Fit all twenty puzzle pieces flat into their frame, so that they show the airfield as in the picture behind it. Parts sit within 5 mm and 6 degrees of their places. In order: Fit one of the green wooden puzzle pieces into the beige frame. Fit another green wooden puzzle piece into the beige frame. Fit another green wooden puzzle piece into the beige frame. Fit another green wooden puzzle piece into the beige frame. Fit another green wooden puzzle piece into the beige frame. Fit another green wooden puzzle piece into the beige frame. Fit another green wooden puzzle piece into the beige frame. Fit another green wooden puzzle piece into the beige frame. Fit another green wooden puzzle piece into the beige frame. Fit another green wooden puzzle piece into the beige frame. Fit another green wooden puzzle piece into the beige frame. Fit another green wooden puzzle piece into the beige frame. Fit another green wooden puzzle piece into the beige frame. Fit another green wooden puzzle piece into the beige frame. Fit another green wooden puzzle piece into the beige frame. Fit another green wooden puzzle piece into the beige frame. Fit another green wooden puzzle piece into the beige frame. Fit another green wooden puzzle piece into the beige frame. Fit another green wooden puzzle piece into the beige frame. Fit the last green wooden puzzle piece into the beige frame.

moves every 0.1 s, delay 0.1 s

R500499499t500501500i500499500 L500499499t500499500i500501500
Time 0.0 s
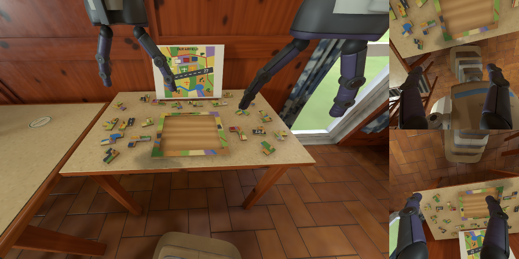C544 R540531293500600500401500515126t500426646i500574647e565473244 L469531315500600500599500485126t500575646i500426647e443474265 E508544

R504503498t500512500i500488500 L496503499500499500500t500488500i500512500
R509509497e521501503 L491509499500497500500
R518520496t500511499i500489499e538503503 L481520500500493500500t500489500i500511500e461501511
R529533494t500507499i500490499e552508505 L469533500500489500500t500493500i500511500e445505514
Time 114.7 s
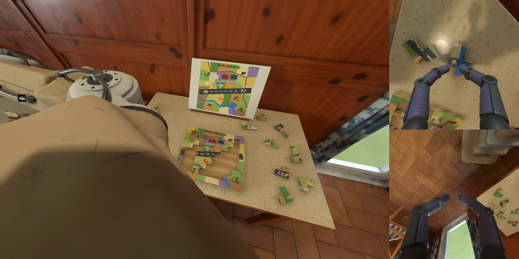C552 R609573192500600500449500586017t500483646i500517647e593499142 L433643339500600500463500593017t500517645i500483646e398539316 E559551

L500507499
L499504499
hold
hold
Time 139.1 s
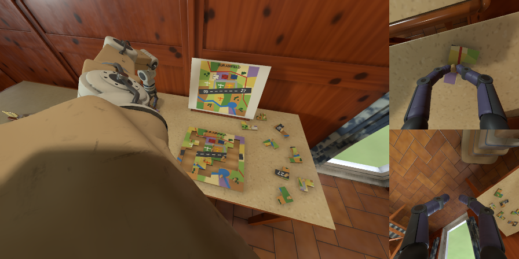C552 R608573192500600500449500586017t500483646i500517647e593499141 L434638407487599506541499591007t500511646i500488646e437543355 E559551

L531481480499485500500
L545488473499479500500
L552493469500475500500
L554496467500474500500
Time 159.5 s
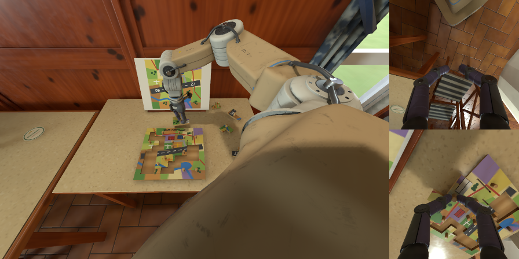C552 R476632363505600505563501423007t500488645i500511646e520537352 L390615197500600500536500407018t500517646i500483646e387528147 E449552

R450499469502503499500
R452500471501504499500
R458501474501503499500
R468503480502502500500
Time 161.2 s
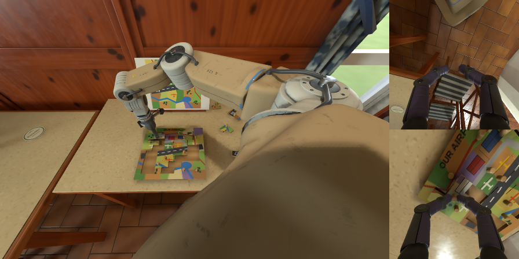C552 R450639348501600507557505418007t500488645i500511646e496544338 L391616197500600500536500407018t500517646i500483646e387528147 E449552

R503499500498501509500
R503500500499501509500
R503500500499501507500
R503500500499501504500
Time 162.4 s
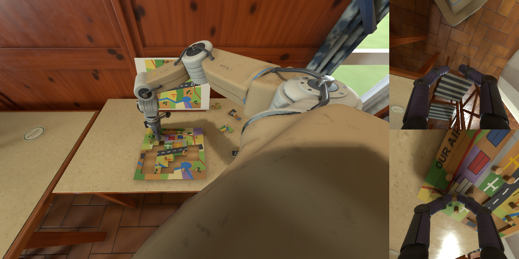C552 R450642347491600504555508417007t500488645i500511646e503546343 L390616197500600500536500407018t500517646i500483646e387528147 E449552

R499502501497500493500
R499502501
R501502500
R502501500
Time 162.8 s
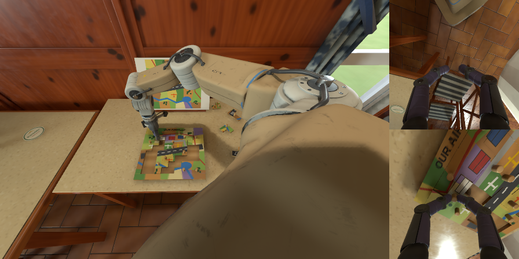C552 R450643348499600501555501417007t500488645i500511646e498548339 L391616197500600500536500407018t500517646i500483646e388528147 E449552

hold
R501500500
hold
hold
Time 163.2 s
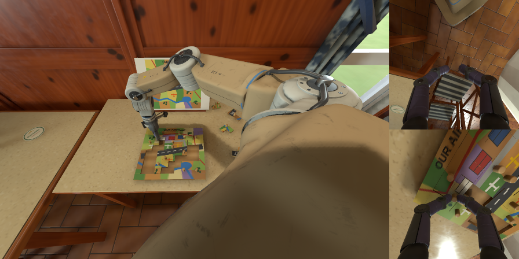C552 R450644348499600501555502417007t500488645i500512646e497548339 L391616197500600500536500407018t500517646i500483646e387528147 E449552

hold
hold
hold
R503499500
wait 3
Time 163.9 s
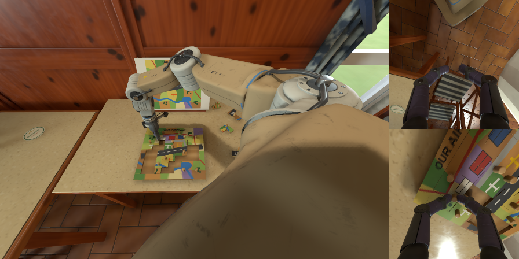C552 R450644348499600501555502417009t500487646i500513646e498548339 L391616197500600500536500407018t500517646i500483646e387528147 E449552

Rt500505498i500493497
Rt500501500i500499500
Rt500498500i500502500
Rt500496500i500503500
hold
Ri500502500
Rt500499500i500502500
Rt500499500
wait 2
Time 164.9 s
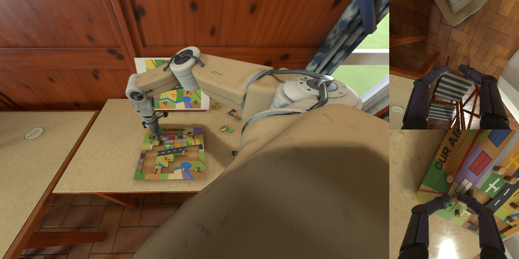C552 R450644348499600501555502417016t500483646i500516646e498548339 L391616197500600500536500407018t500517646i500483646e387528147 E449552

R502492500
R502481499t500499500
R506475499i500501500
R514476499500500499500
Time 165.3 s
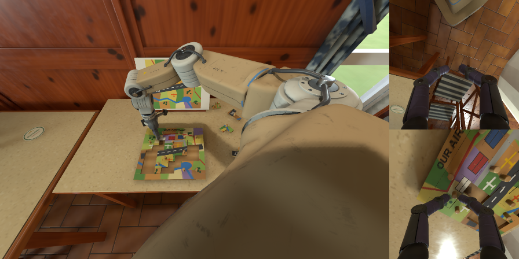C552 R451638348498600501555502417017t500483646i500516646e500544341 L391616197500600500536500407018t500517646i500483646e388528147 E449552

R528482500500499498500
R544489501501499497500
R555494503502498497500e539491521
R560496507502498496500
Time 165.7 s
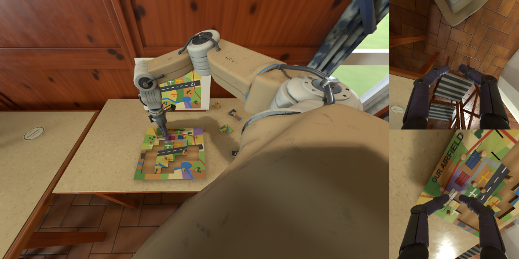C552 R467633349501600504557503418018t500482646i500517646e514539350 L391616197500600500536500407018t500517646i500483646e387528147 E449552

R560497510502499496500
R559498514502499496500
R557499519501498496500
R556499523502498496500
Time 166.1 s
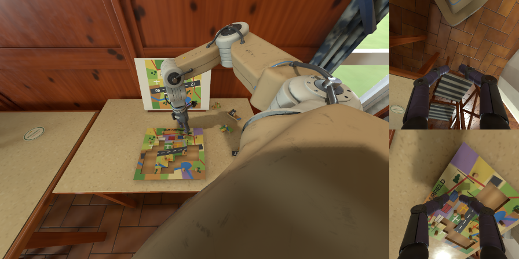C552 R493632355506600507559502419018t500482646i500517646e535538355 L390616197500600500536500407018t500517646i500483646e387528147 E449552

R552499527502498496500
R549499531502498496500
R548499537503498496500
R544499540503499496500
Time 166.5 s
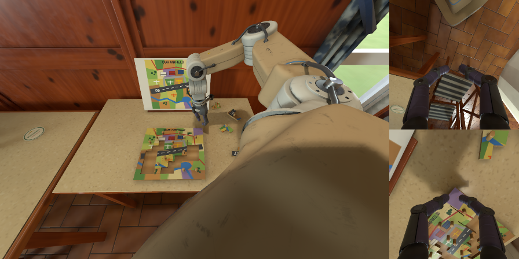C552 R514632369511599511561502421018t500482646i500517646e552537355 L390616197500600500536500407018t500517646i500483646e387528147 E449552

R540499543502499496500e516497498
R535499546503498496500
R531499549503498496500
R529499551503498496500
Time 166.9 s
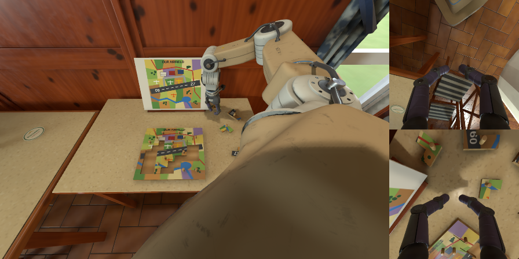C552 R530633389517598513563500422018t500482646i500517646e557537355 L390615197500600500536500407018t500517646i500483646e387528147 E449552

R524501550504498497500
R518503545504499497500
R513507536503499498500
R507512524502499498500
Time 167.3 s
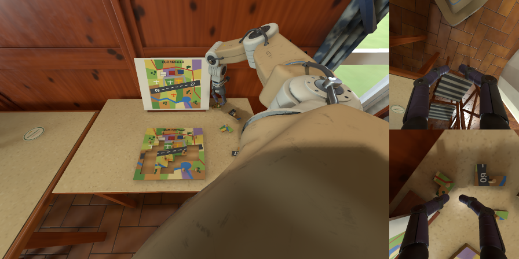C552 R540636410521596516565499424018t500482646i500517646e548541355 L390615197500600500536500407018t500517646i500483646e387528147 E449552

R503512513502499499500
hold
R499501499
hold
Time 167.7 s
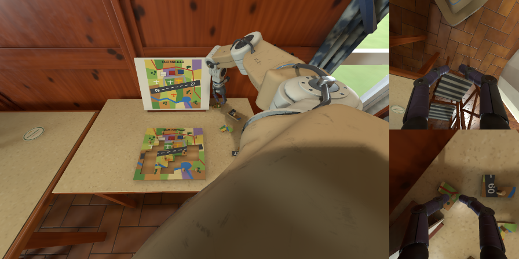C552 R541638412521596518565500424018t500482646i500517646e544544355 L390615197500600500536500407018t500517646i500483646e387528147 E449552

hold
hold
hold
R499498498
hold
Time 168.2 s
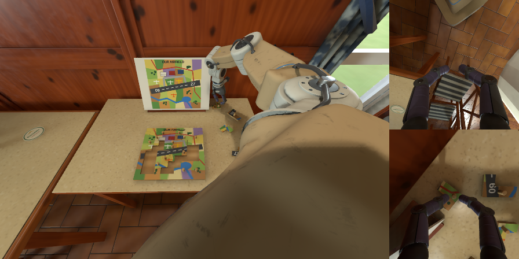C552 R540639412521596518565500424018t500482646i500517646e543545355 L390615197500600500536500407018t500517646i500483646e387528147 E449552

R499498498
R500498498
hold
R501499498
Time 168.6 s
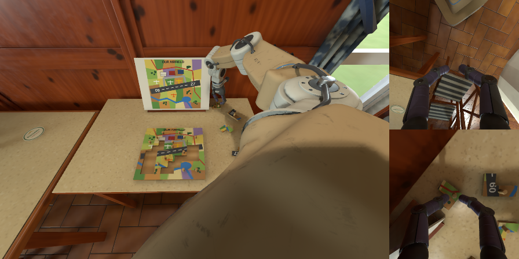C552 R540638412521596518565500424018t500482646i500517646e543544355 L390615197500600500536500407018t500517646i500483646e387528147 E449552

R501505498
R501511498
R500512498
R500510498
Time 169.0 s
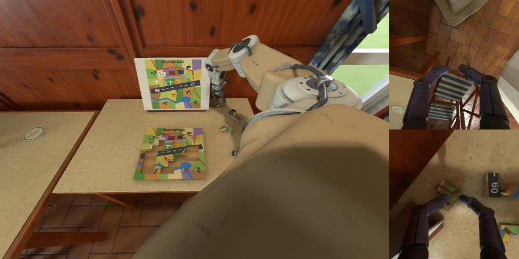C552 R540643412521596518565500424018t500482646i500517646e542548355 L390615197500600500536500407018t500517646i500483646e387528147 E449552

R500507498
R501503498
R501500499
hold
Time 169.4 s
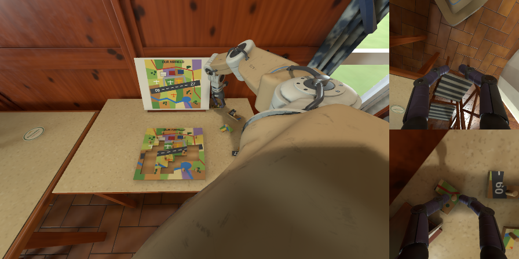C552 R540645412521596518565500424018t500482646i500517646e541550355 L390615197500600500536500407018t500517646i500483646e387528147 E449552

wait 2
Rt500504500i500496500
hold
Rt500504500
Rt500504500i500496500
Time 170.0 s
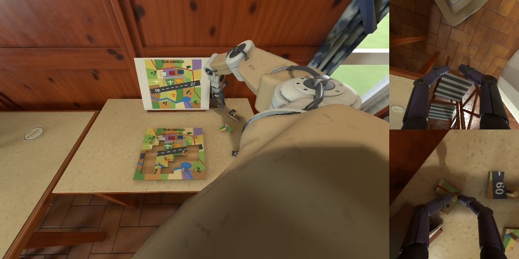C552 R540645412521596518565500424010t500487646i500513647e540550355 L390615197500600500536500407018t500517646i500483646e387528147 E449552

Rt500504500i500496500
Rt500499500i500499500
Rt500503499i500495498
Rt500507497i500489495
Rt500511495i500485493
hold
R500492498t500510496i500485494
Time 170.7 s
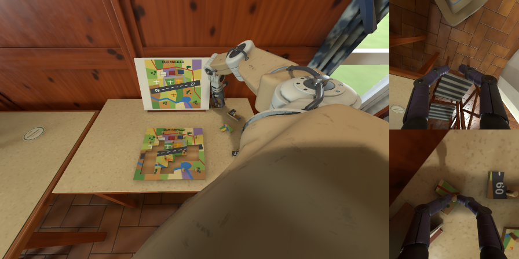C552 R540645412521596518565500424007t500488645i500512646e540550355 L390615197500600500536500407018t500517646i500483646e387528147 E449552

R500480498
R500472495
R501472487
R502478473500501500500
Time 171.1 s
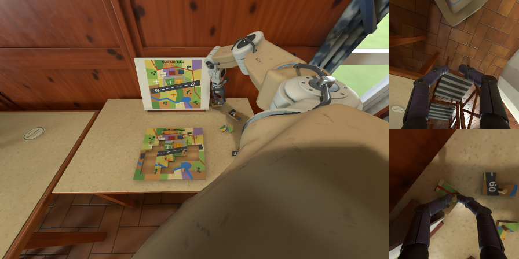C552 R540636410521596518565500424007t500488646i500512646e548542355 L390615197500600500536500407018t500517646i500483646e387528147 E449552

R501485457
R499491446499502500500e532489495
R497495443499502500500
R493497441
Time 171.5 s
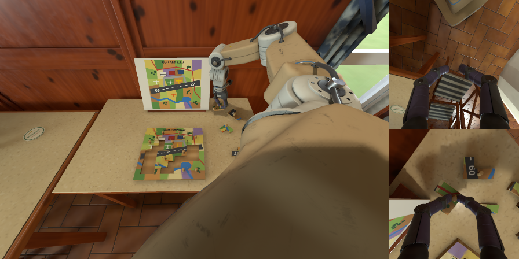C552 R538632386521596519564501423007t500488646i500512646e563537353 L390616197500600500536500407018t500517646i500483646e387528148 E449552

R490498441499502500500
R487499442
R484499441498502499500
R480500442498502499500e467496509
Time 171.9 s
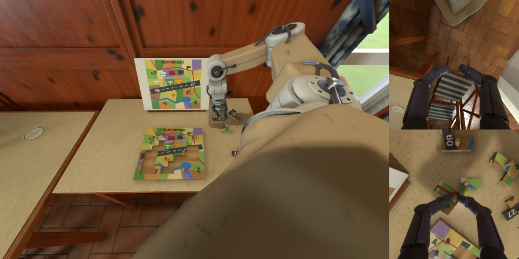C552 R533632365521596519562501422007t500488646i500512646e563538353 L390616197500600500536500407018t500517646i500483646e387528148 E449552

R476500444e453492510
R473500446499502500500e441491507
R471500447e432491502 Le500499502
R468500449498502499500e426492494
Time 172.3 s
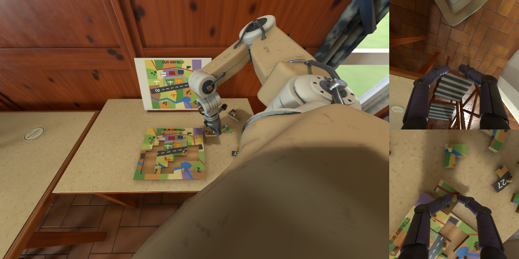C552 R521632342521596518561502421007t500488646i500512646e539534356 L390616197500600500536500407018t500517646i500483646e387527148 E449552

R466500451498502499500e427498486
R466501455499502500500e431495479
R468503462499502500500e442497476
R474506472
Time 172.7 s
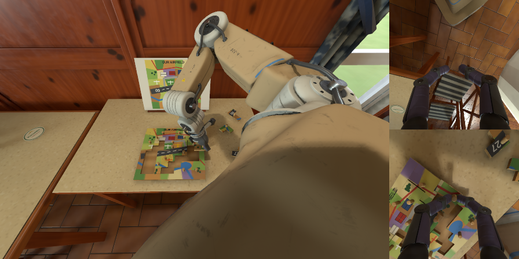C552 R507633324522596517559501419007t500488646i500512646e510533348 L390616197500600500536500407018t500517646i500483646e387527148 E449552

R483510481
R492513491
R498515497
R501511499
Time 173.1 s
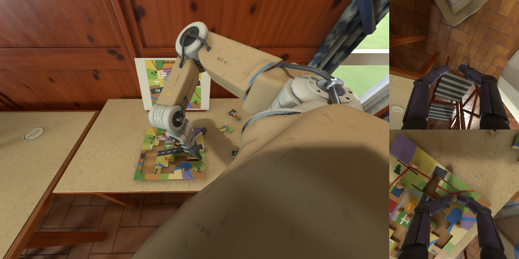C552 R502638319523596516559500419007t500488646i500512646e502538344 L390616197500600500536500407018t500517646i500483646e387527148 E449552

R501505500
hold
hold
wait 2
R502499500
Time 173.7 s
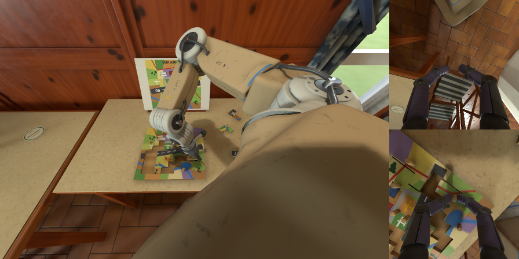C552 R501640319522596516559500419007t500488646i500512646e502539344 L390616197500600500536500407018t500517646i500483646e387527148 E449552

R503499501
hold
hold
hold
R501501499500501500500
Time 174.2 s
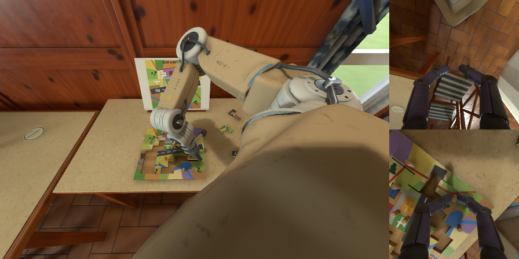C552 R502640319522596516559500419007t500488646i500512646e503539344 L390616197500600500536500407018t500517646i500483646e387527148 E449552

R501503499500502500500
R501503499
R501503500
R501503500
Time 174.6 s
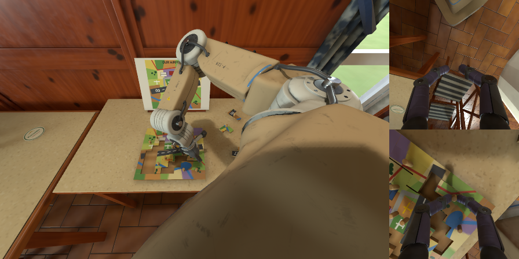C552 R502642319523596516557500418007t500488646i500512646e503540344 L390616197500600500536500407018t500517646i500483646e387527148 E449552

R501504500
R502504499500500501500
R503503499
R503502499
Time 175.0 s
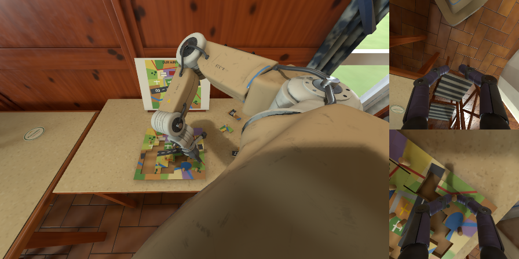C552 R502644318522596516557501418007t500488646i500511646e503542344 L390616197500600500536500407018t500517646i500483646e387527148 E449552

R502502499
hold
hold
hold
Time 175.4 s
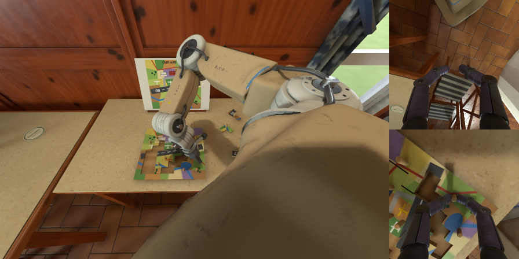C552 R502644318522596516557501418007t500488646i500512646e503543344 L390616197500600500536500407018t500517646i500483646e387527148 E449552

Rt500505498i500493497
Rt500501500i500499500
Rt500498500i500502500
Rt500496500i500504500
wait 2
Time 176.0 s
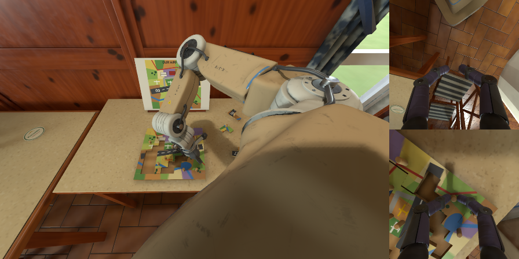C552 R502644318522596516557500418014t500484646i500515646e503543344 L390616197500600500536500407018t500517646i500483646e387527148 E449552

hold
Rt500499500i500501500
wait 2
R501492500i500501500
R501481500
R504476502499499500500
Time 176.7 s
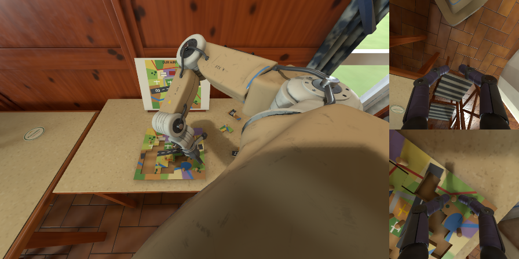C552 R502641318522596516557501418017t500483646i500517646e503540344 L390616197500600500536500407018t500517646i500483646e387527148 E449552

R509478507497496500500
R520483517495492501500
R532489527492486502500e561486526
R542494530490482503500
